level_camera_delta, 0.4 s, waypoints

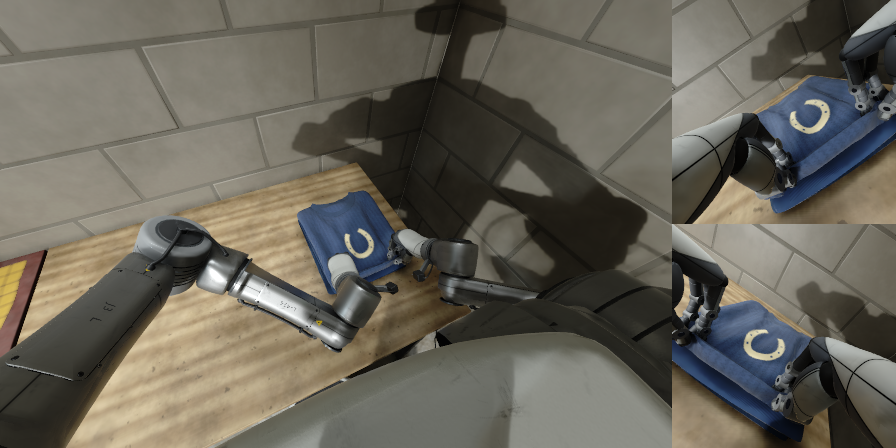R 176 660 394, -15 98 10, -45 -16 88, 1, tips 16 36 134, 26 53 135, 7 54 137, -11 51 131. L 29 661 329, 3 98 18, 33 16 -93, 1, tips 16 -36 135, 25 -52 135, 7 -55 137, -11 -52 131. Base. Head -24 52. Camera 729, 0 78 62, 100 0 0

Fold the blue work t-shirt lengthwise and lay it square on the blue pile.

R501497498500500500537t498486500i499527500m499525498r500524501 L501495499500500500537t498514498i500473500m499476498r500475501 B500500500 E500500
